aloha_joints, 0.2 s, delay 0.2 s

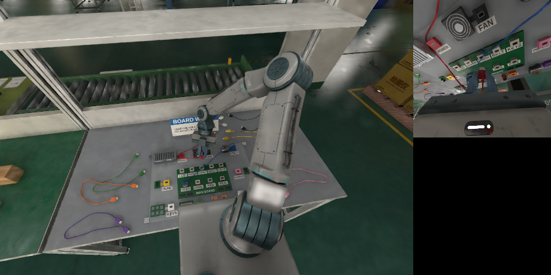R joints 31 51 48 117 -27 52 -124, 409 93 118, -41 16 -90, -37 -93 0, 16. Torso joints 598. Base. Camera -2 138 802, 60 -10 -79, -16 -99 0
[0.532, 0.888, 0.837, 2.047, -0.471, 0.903, -2.169, 0.15, 0.598, 0.000, 0.000, 0.000]

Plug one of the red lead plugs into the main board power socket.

[0.449, 1.070, 0.817, 1.906, -0.507, 1.112, -2.334, 0.00, 0.598, 0.000, 0.000, 0.000]
